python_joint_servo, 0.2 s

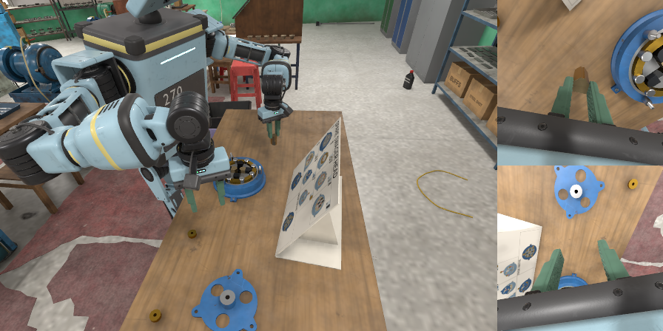R joints 100 60 -81 95 -88 100 79, 463 -378 315, 0 0 -100, -70 -71 0, 50. L joints 72 44 -78 120 70 -94 37, 358 177 146, 1 1 -100, -60 -80 -1, 21. Torso joints 515. Base. Camera 773 -692 745, -42 67 -62, 87 49 -6
right.servo_j([1.745, 1.051, -1.417, 1.655, -1.537, 1.751, 1.384])
right.gripper.move(0.050)
left.servo_j([1.254, 0.767, -1.366, 2.097, 1.219, -1.638, 0.642])
left.gripper.move(0.021)
torso.move(0.515)
base.move(0.000, 0.000, 0.000)

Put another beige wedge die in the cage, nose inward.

right.servo_j([1.742, 1.050, -1.419, 1.652, -1.538, 1.749, 1.382])
left.servo_j([1.264, 0.618, -1.427, 2.143, 1.194, -1.674, 0.672])
left.gripper.move(0.001)
